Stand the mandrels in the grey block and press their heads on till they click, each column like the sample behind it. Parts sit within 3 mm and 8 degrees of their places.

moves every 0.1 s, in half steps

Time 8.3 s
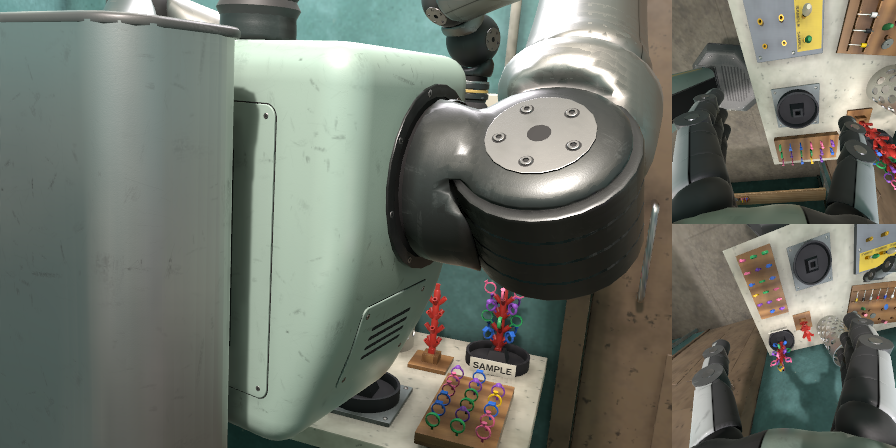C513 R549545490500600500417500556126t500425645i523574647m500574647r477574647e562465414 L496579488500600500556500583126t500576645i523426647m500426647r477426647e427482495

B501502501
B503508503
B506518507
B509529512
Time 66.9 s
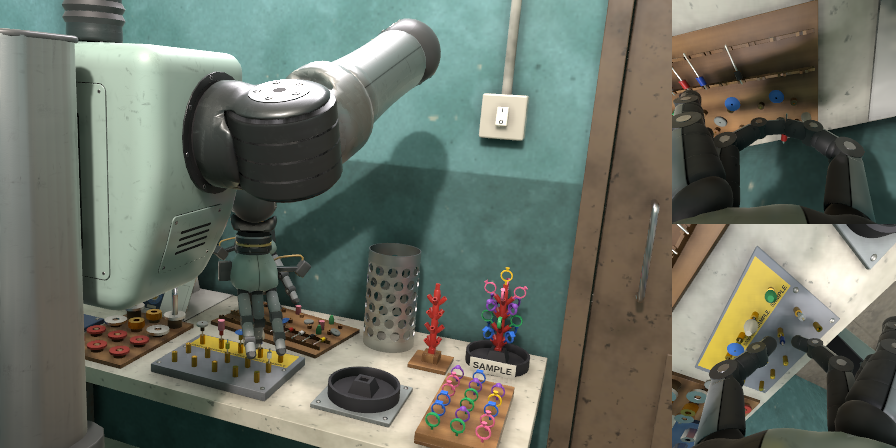C513 R472609501502600494535494406016t500482645i523602629m500516646r477600631e525492491 L467614572516598508436504576000t500508628i523407637m500496630r477409638e392510548

R540454500523472509500 L557462491520558473500i500504502m500504498r500503502
R547444512531460514500 L543462473518560469500i500505503r500504502
R548438525534454517500 L531464458516558468500i500506504r500504502e441492503
R541436534536450521500 L519466444511558466500i500505503e430494501
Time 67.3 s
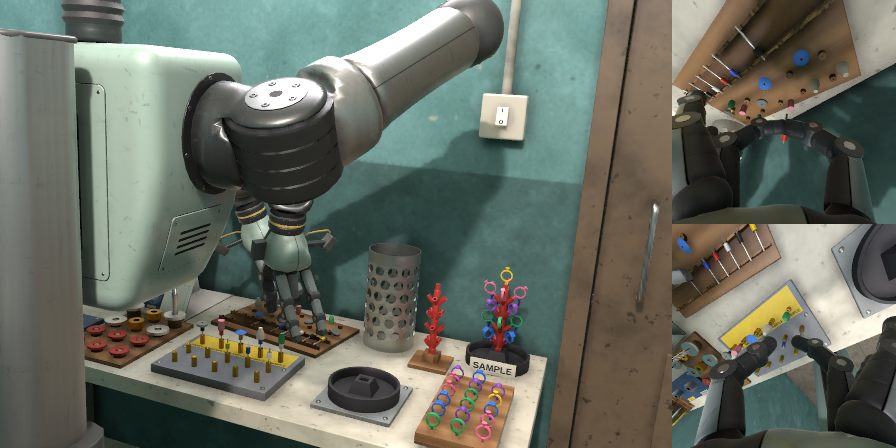C513 R482597506489598516561520423016t500482645i523603629m500516646r477600631e543484475 L477606565541591508477502597000t500508629i523412640m500496630r477413641e383507548

R531440542535448525500 L505468428506558466500i500503502r500501501
R518448549531448531500e599556388 L492468411504558464500t500497498i500501500r500499500
R505456554527450532500e574568414 L477472400500556466500i500498499r500499499
R491466555525452533500 L460478393495550470500i500497498r500498498
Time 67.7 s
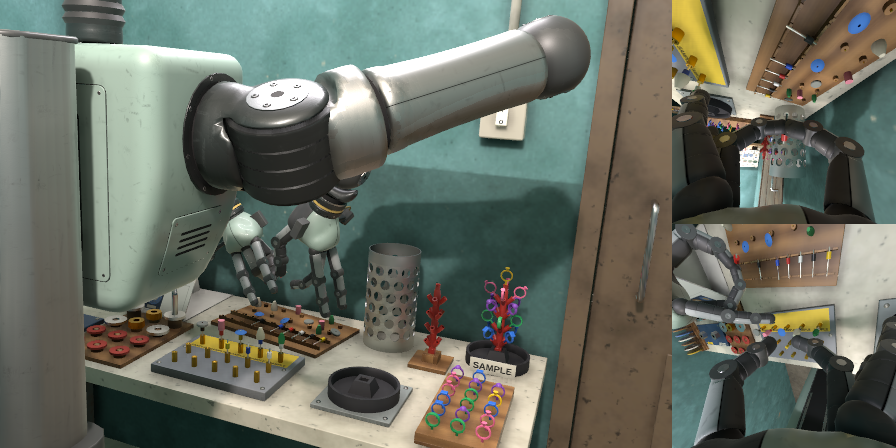C513 R484586517459587528576550458016t500482645i523603629m500516646r477600631e564493451 L475599544561578488520500598000t500508629i523413641m500496630r477413641e365508547

R476478550520458529500 L454482402495540476500i500496498r500497498
R464494539513468523500 L455488421496526484500
R461508526508480514500 L464492445495514493500
R469516514 L484496474497506497500
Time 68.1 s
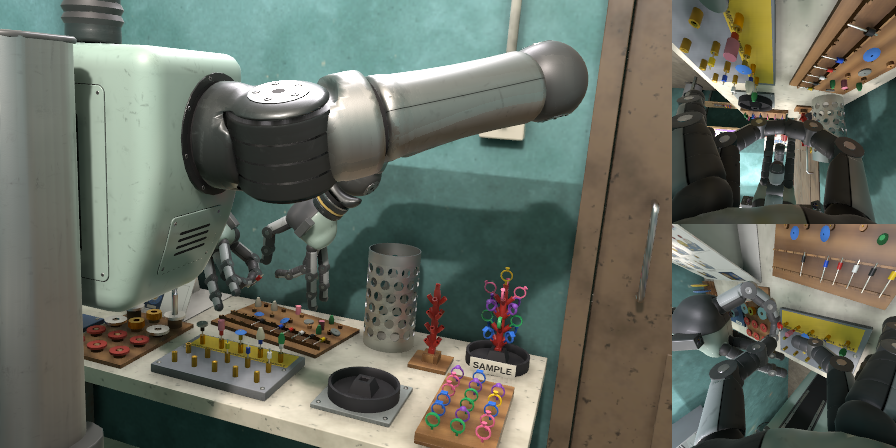C513 R477585525441577524574563479016t500482645i523603629m500516646r477600631e565500452 L467596529566571475536500593000t500508629i523410639m500496630r477410639e352511544

R481516505 Li500499499
R492508501501500502500 Li500501500m500503498r500502501
Li500501501r500503502
Li500504502r500504502
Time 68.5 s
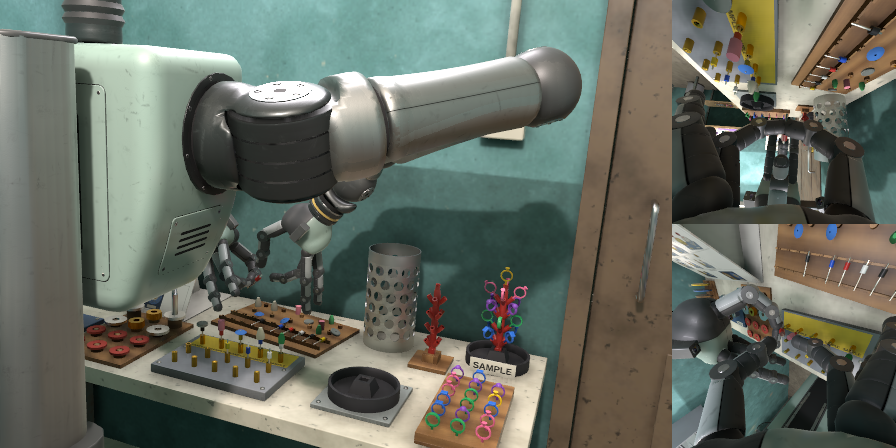C513 R475587526440576524574564479016t500482645i523603629m500516646r477600631e565502455 L467596529566571474537500593000t500508629i523410639m500496630r477412640e351511544

R499498496 Lr500504502
Li500501501
Li500502501
L497500499
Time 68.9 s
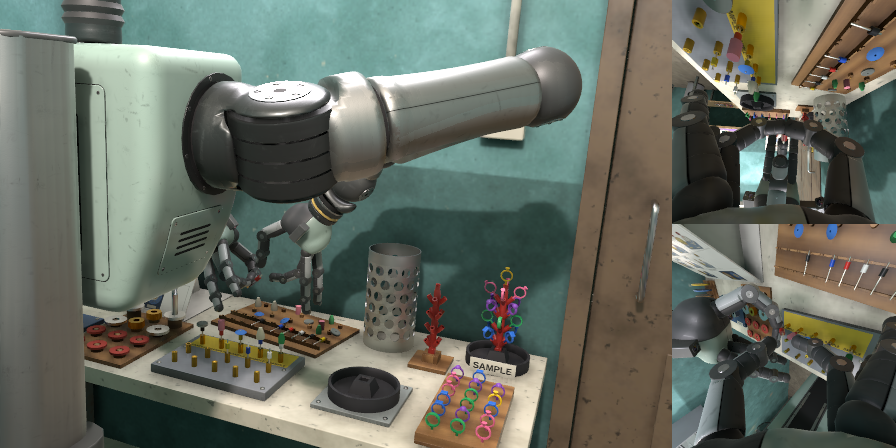C513 R475587526440576524574564479016t500482645i523603629m500516646r477600631e565502455 L467597529566571474537500593000t500508629i523413641m500496630r477415641e351511544

Li500500499
Li500501500m500503499
hold
hold
R492508501
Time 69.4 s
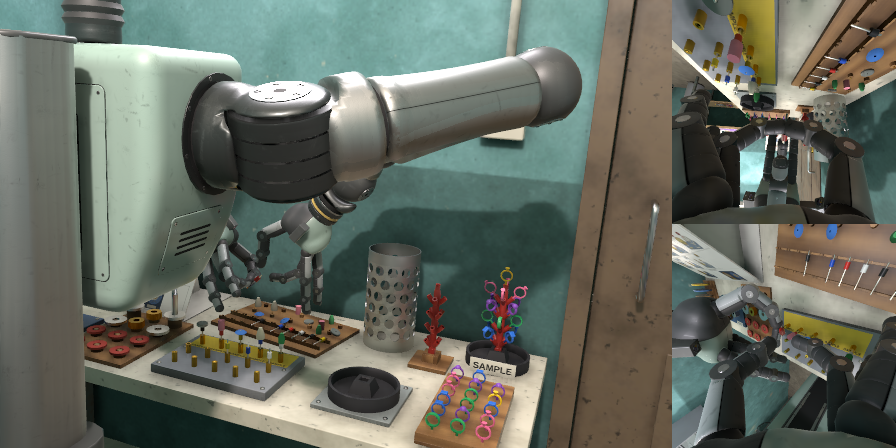C513 R475587526440576524574564479016t500482645i523603629m500516646r477600631e565502455 L467597529566571474537500593000t500508629i523415641m500496630r477415641e351512544

R485518506
R481522507
R481520507502500499500
R484514504
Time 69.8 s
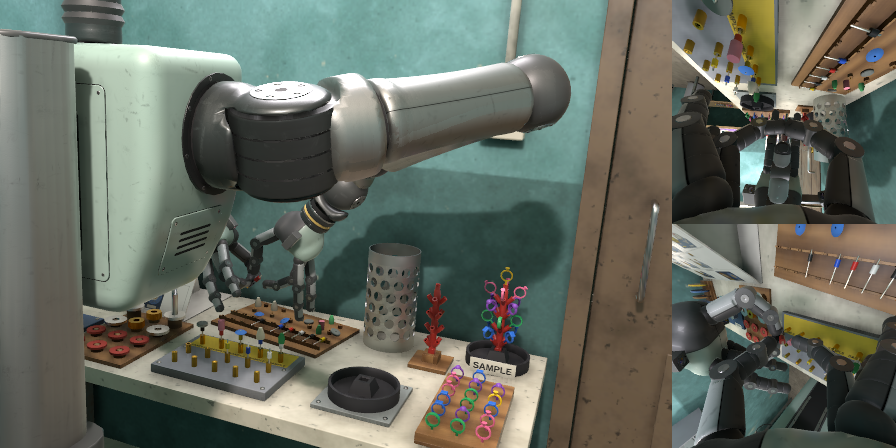C513 R471592528440576524574564480016t500482645i523603629m500516646r477600631e563505460 L467597529566571474537500593000t500508629i523415641m500496630r477415641e351512544

R492508501
hold
hold
R499498498t500501500r500502498
Rt500504500m500496500
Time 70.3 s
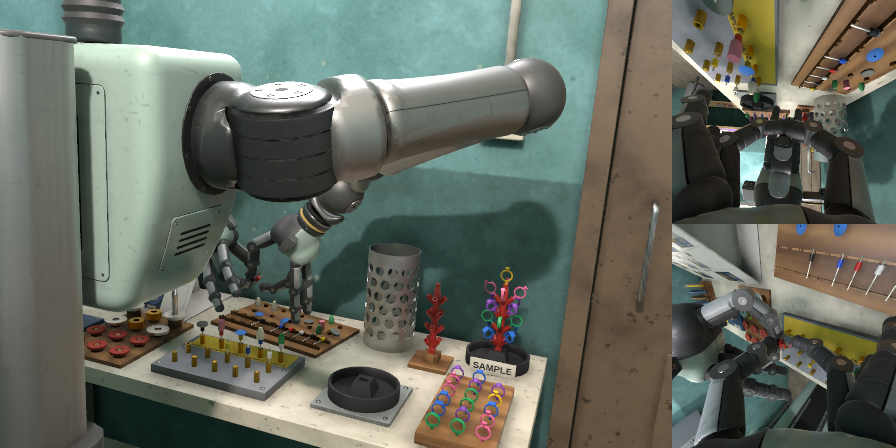C513 R470593528441576525574564480016t500482645i523603629m500516646r477600632e562505461 L467597529566571474537500593000t500508629i523415641m500496630r477415641e351511544

hold
Rt500504500r500503497
Rt500505500m500496500
Rt500505500m500496501
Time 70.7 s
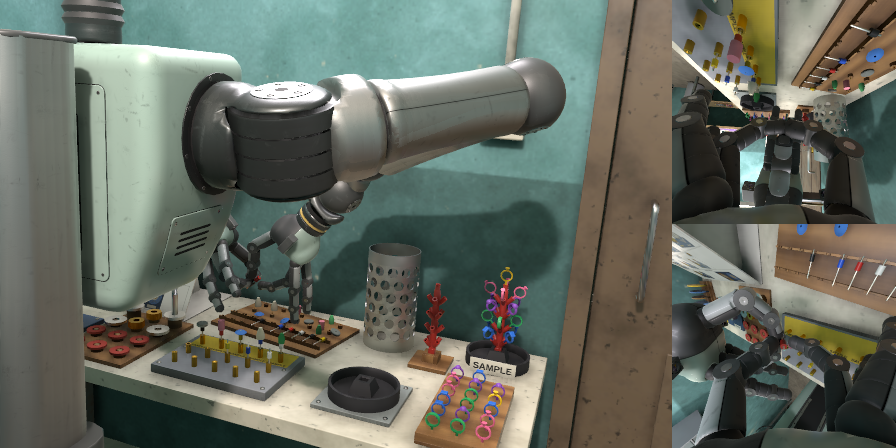C513 R470593528440576525574564480009t500485645i523603629m500512646r477599632e562505461 L467597529566571474537500593000t500508629i523415641m500496630r477415641e351512544

Rt500505500
Rt500506499m500495500 Lm500503498r500501501
Rt500507499m500499499
Rt500507499m500500499 Lr500499500
Rt500505498i500499501m500494498r500503497 Li500499499r500498499
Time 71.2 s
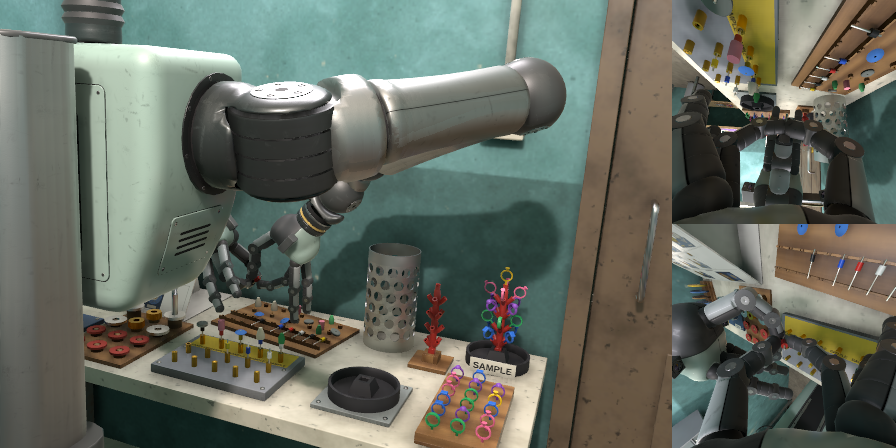C513 R470592528440576525574564480006t500488646i523603629m500511647r477599632e562505461 L467597529566571474537500593000t500508629i523415641m500497630r477415642e351512544

Rt500507496i500496503m500488495r500501499 Li500497499r500497498
Rt500510495i500494505m500483493r500497502 Li500496498r500497498
Ri500494505m500485493r500495504 Li500496498r500497498
Ri500494505m500487494r500495504 Lr500497498
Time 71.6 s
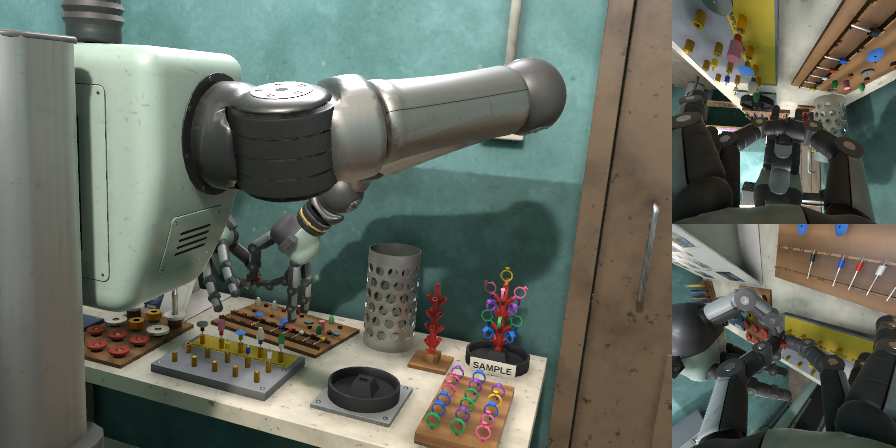C513 R470592528440576525574564480003t500488646i523598633m500508646r477594637e562505461 L467597529566571474537500593000t500508629i523412640m500496630r477412640e351512544

Ri500494505r500497502 Li500498499
Ri500493505r500498502
Rt500508497i500496503m500490496
Rt500503499i500501499m500497499r500501500
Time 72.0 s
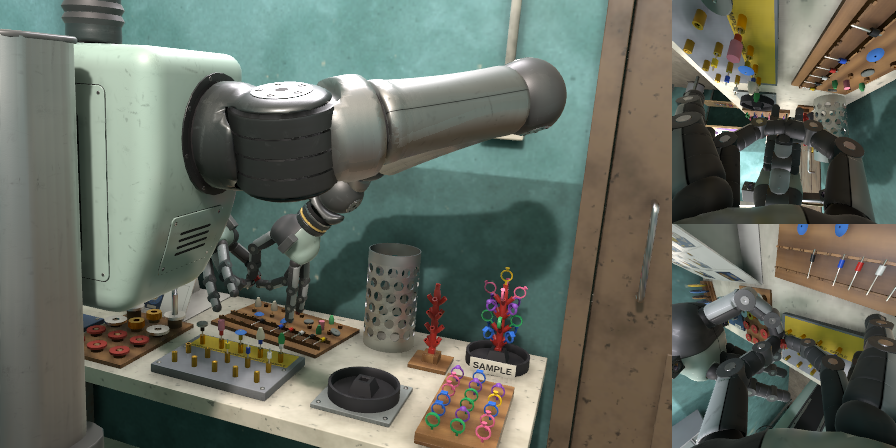C513 R470592528440576525574564480003t500488646i523591638m500508646r477591639e562505461 L467597529566571474537500593000t500508629i523410639m500496630r477410639e351512544

Rt500499500i500504497m500501500r500501499
Ri500504497
Rt500499500m500501500
Rr500500501
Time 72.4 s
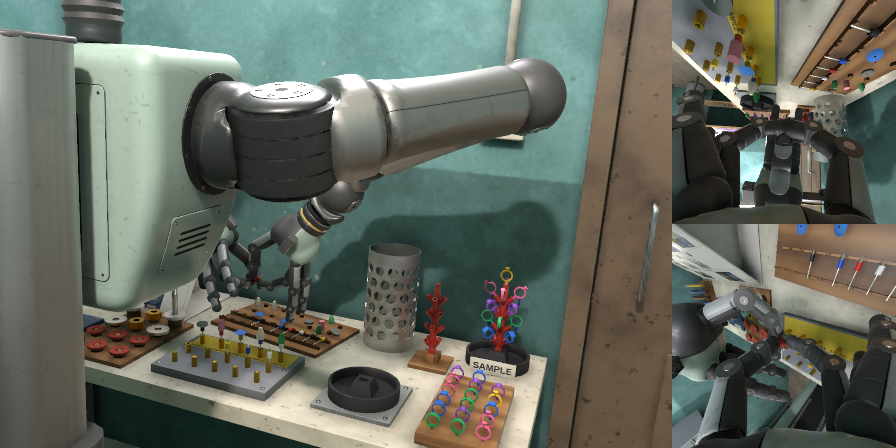C513 R470593528440576525574564480007t500486646i523594636m500510647r477591638e562505461 L467597529566571474537500593000t500508629i523410639m500496630r477410639e351512544

Rt500497500m500503500
Rt500496499m500504499r500501500
Rt500496499
Rt500496499m500502500
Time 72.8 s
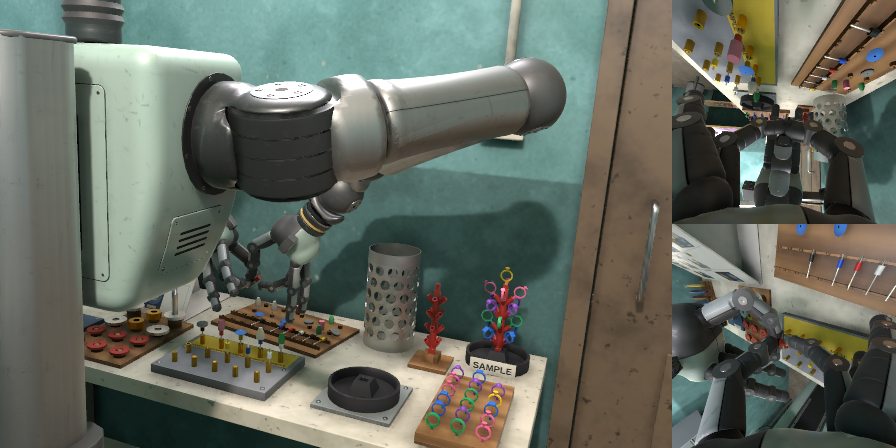C513 R470593528440576525574564480012t500483645i523595636m500513646r477591639e562505461 L467597529566571474537500593000t500508629i523410639m500496630r477410639e351512544

Li500502501m500503499r500502501
R497502499 Lr500504502
R495504498t500501500i500508494m500499500r500511491 Li500503502
Rt500504500m500495500 Li500503502r500503502
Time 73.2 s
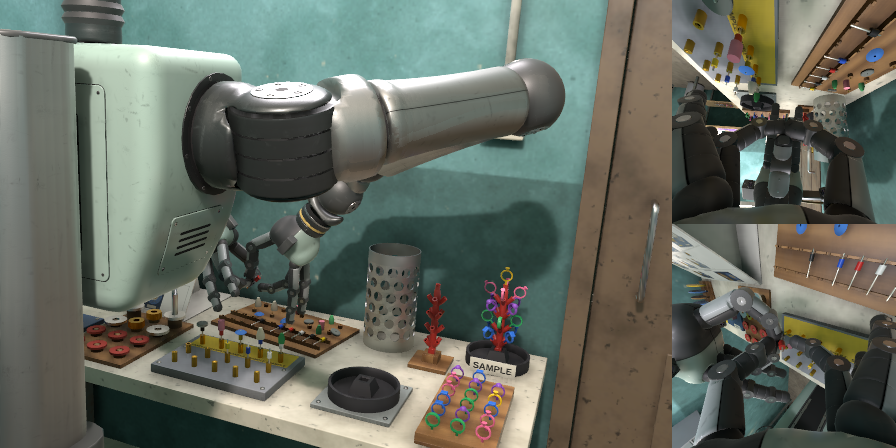C513 R470593528441576525574564480015t500481645i523596634m500514647r477594636e562506461 L467597529566571474537500593000t500508629i523412640m500496630r477413640e351512544

R497500499
Rt500504500i500502498m500495500
Rt500505500m500495500 Lr500502501
Rm500498500
